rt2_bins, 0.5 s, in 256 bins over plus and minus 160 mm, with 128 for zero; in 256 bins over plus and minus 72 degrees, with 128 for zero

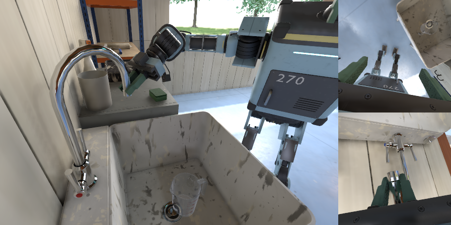R 571 -530 534, 82 -23 -53, 27 96 0, 23. L 365 -15 735, 0 0 -100, 0 -100 0, 110. Camera 920 -215 728, -77 -37 -52, -45 89 3

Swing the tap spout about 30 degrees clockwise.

0 132 153 128 128 128 128 157 128 128 128 128 128 128 0
